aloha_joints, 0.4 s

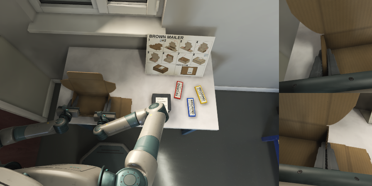R joints 51 19 -117 113 -16 -100 114, 510 -48 828, 86 -1 -51, -1 -100 0, 2. L joints 24 41 -78 119 -24 -75 85, 526 181 824, 82 0 -57, -2 -100 -3, 11. Torso joints 829. Base. Camera 177 -262 1969, 33 1 -94, 4 -100 0
[0.416, 0.721, -1.356, 2.085, -0.416, -1.308, 1.478, 0.08, 0.888, 0.332, -2.037, 1.975, -0.277, -1.744, 1.984, 0.02, 0.829, 0.000, 0.000, 0.000]

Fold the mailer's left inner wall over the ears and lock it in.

[0.392, 0.698, -1.367, 2.021, -0.511, -1.295, 1.511, 0.07, 0.894, 0.336, -2.040, 1.984, -0.275, -1.734, 1.980, 0.00, 0.827, 0.000, 0.000, 0.000]
